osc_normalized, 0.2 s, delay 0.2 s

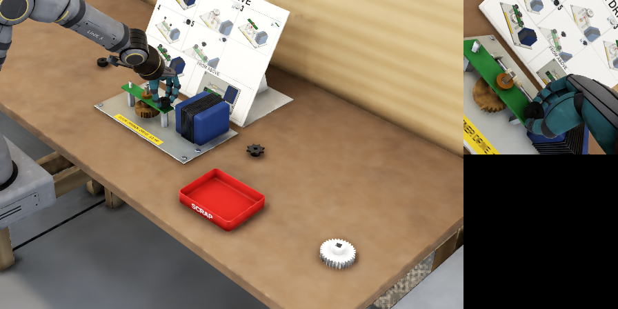R 511 -58 80, -1 -1 -100, 99 15 -1, 23, tips 13 21 104, 20 57 105, 5 56 105. Base. Camera -460 -1306 1058, 56 58 -58, 73 -68 2

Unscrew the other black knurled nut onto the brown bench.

[0.005, 0.002, 0.002, -0.004, -0.004, 0.681, 0.82, 0.000, 0.000, 0.000, 0.000, 0.000, 0.000, 0.000, 0.000, 0.000, 0.000, 0.000, 0.000]
